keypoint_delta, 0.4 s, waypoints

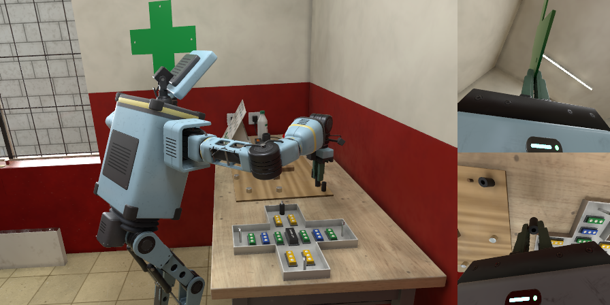R 319 506 1171, 0 100 -1, 36 -1 -93, 18. L -327 158 1827, 3 -100 7, -32 -8 -94, 4. Base. Camera 635, -1 32 95, 100 5 0

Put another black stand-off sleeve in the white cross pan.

R452500357506500483493500516 L500499500502500504499499495 B500500500
